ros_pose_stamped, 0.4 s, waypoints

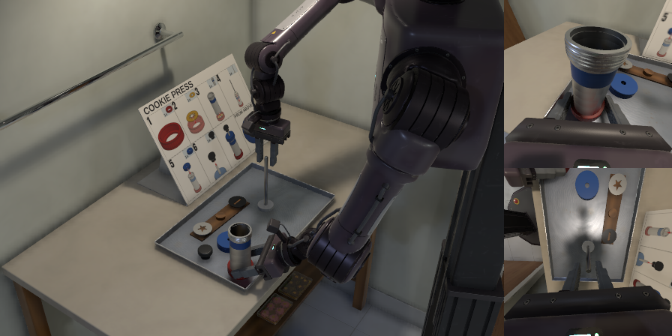R 383 -290 167, 0 0 -100, 95 -31 0, 28. L 402 -38 26, 85 -11 -52, -12 -99 1, 62. Base. Camera 183 1030 1082, 15 -80 -58, -98 -18 0
right_pose: {position: {x: 0.3827, y: -0.2905, z: 0.1671}, orientation: {x: 0.809, y: 0.588, z: 0.000, w: 0.001}}
right_gripper: {position: 0.0278}
left_pose: {position: {x: 0.4017, y: -0.0377, z: 0.0265}, orientation: {x: 0.869, y: -0.052, z: 0.491, w: 0.033}}
left_gripper: {position: 0.0620}
base: {forward: 0.0000, left: 0.0000, turn_left: 0.000}

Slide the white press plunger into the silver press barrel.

right_pose: {position: {x: 0.3835, y: -0.2908, z: 0.1648}, orientation: {x: 0.809, y: 0.588, z: 0.001, w: 0.001}}
right_gripper: {position: 0.0078}
left_pose: {position: {x: 0.4021, y: -0.0379, z: 0.0259}, orientation: {x: 0.869, y: -0.054, z: 0.491, w: 0.032}}
left_gripper: {position: 0.0522}
